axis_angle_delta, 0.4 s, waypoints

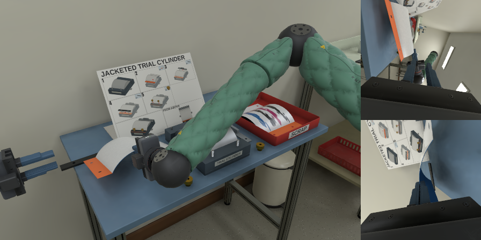R 748 70 137, 94 -8 -32, -32 3 -95, 1. L 800 288 171, -8 -100 0, 0 0 100, 26. Base. Camera 150 355 597, 70 -52 -49, -60 -80 -2

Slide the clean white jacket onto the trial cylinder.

right position: -0.6 -1.3 5.9; rotation: 0.01 -0.45 0.89 8.3; gripper: 0.0
left position: 0.0 0.0 0.0
base: 0.0 0.0 0.0
